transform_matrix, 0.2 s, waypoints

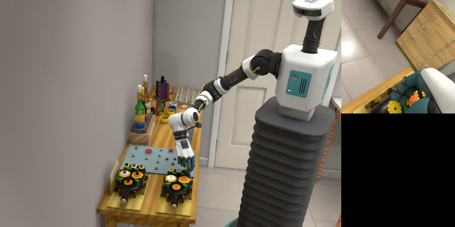R 364 -354 89, 0 0 -100, 59 81 0, 24, tips 15 27 124, 24 66 125, 6 66 126, -10 43 55, -22 42 50. Base. Camera 1440 233 977, -75 -48 -45, -55 83 4
matrix: -0.807 0.591 0.003 0.364 0.591 0.807 0.002 -0.354 -0.001 0.003 -1.000 0.089; gripper: 0.024; thumb: 0.015 0.027 0.124; index: 0.024 0.066 0.125; middle: 0.006 0.066 0.126; ring: -0.010 0.043 0.055; little: -0.022 0.042 0.050
base: 0.000 0.000 0.000

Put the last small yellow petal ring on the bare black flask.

matrix: -0.807 0.591 0.004 0.365 0.591 0.807 0.000 -0.355 -0.003 0.003 -1.000 0.083; gripper: 0.009; thumb: 0.016 0.037 0.123; index: 0.023 0.062 0.125; middle: 0.006 0.060 0.124; ring: -0.011 0.043 0.055
